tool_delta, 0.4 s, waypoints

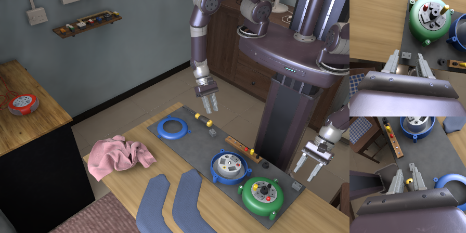R 171 848 994, 29 79 -55, -89 0 -46, 27. L 490 885 663, -42 83 -37, -67 0 74, 46. Base. Camera 976, 0 67 75, 100 0 0

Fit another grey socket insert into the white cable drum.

R485497488500499500500 L489499513501500500500 B501500500
